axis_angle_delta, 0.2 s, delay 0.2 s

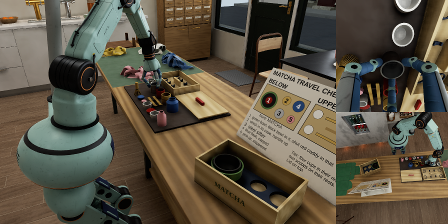R 389 370 55, 11 -7 -99, 87 -47 13, 48, tips 0 -32 146, 28 16 145, -28 16 146. Base. Camera -55 -878 583, 34 82 -47, 92 -39 -2

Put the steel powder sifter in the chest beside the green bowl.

position: 0.0 0.0 0.4; rotation: 0.30 -0.47 0.83 0.1; gripper: 3.2; thumb: 0.0 2.1 -0.9; index: -2.7 -1.5 -1.2; middle: 2.6 -1.4 -1.2
